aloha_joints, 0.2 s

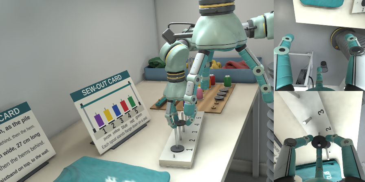R joints 85 24 -89 89 -129 108 113, 536 -95 94, 0 0 -100, -14 99 0, 39, tips 0 -28 146, 24 14 146, -24 13 147. L joints 116 42 -99 74 -120 129 -104, 554 320 321, 0 0 -100, 0 -100 0, 142, tips 0 82 147, 71 -41 147, -71 -41 147. Torso joints 322. Camera 753 822 506, -9 -95 -29, -99 12 -11
[2.023, 0.729, -1.736, 1.287, -2.097, 2.252, -1.818, 1.00, 0.000, 0.082, 0.147, 0.071, -0.041, 0.147, -0.071, -0.041, 0.147, 1.488, 0.412, -1.549, 1.545, -2.252, 1.884, 1.964, 0.28, 0.000, -0.028, 0.146, 0.024, 0.014, 0.146, -0.024, 0.013, 0.147, 0.322]

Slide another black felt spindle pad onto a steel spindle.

[2.023, 0.729, -1.736, 1.286, -2.097, 2.252, -1.818, 1.00, 0.000, 0.082, 0.147, 0.071, -0.041, 0.147, -0.071, -0.041, 0.147, 1.428, 0.408, -1.558, 1.528, -2.281, 1.832, 1.979, 0.17, 0.000, -0.024, 0.145, 0.018, 0.012, 0.144, -0.017, 0.009, 0.144, 0.322]
